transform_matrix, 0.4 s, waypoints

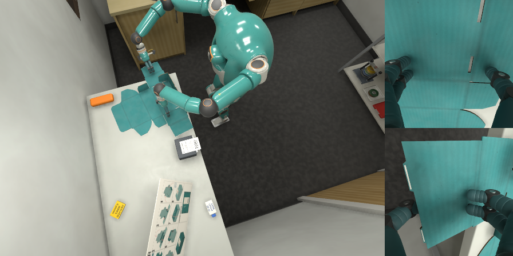R 537 -231 -9, -5 48 -88, -8 87 48, 46, tips 0 -32 129, 12 31 130, -12 31 130. L 549 93 18, 6 0 -100, -7 100 -1, 113, tips 0 65 145, 12 -65 146, -12 -64 147. Base. Camera 552 620 1145, -10 -27 -96, -92 39 -1
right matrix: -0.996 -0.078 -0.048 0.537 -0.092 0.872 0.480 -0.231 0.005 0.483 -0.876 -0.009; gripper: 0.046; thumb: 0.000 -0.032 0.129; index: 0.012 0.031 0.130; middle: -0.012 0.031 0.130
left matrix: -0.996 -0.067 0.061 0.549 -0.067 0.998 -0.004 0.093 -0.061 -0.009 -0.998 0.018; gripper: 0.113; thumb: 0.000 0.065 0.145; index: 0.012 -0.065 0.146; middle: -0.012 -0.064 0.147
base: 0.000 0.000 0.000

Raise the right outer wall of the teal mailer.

right matrix: -0.995 -0.095 -0.015 0.535 -0.093 0.914 0.394 -0.232 -0.024 0.394 -0.919 0.008; gripper: 0.044; index: 0.012 0.031 0.131; middle: -0.012 0.030 0.130
left matrix: -0.997 -0.059 0.056 0.548 -0.059 0.998 0.004 0.095 -0.056 0.001 -0.998 0.002; gripper: 0.098; thumb: 0.000 0.060 0.147; index: 0.012 -0.062 0.147
